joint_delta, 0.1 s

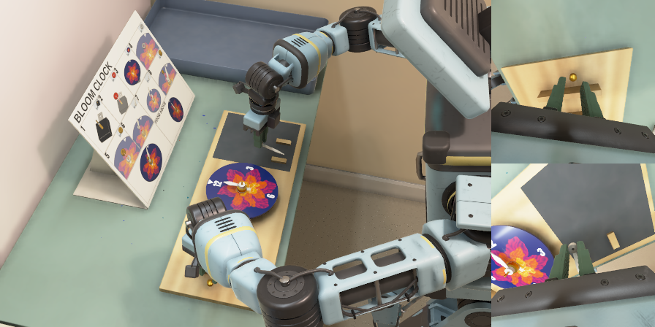R joints 80 39 -79 95 -109 87 -108, 485 -209 883, 0 0 -100, -31 -95 0, 15. L joints 96 35 -105 86 84 -70 -58, 511 208 860, 0 0 -100, 93 -36 0, 26. Torso joints 486. Base. Camera 301 901 2031, 13 -66 -74, -97 -23 3

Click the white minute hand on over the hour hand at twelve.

R493471524496490527749485 L500500500501500500500500 B500500500
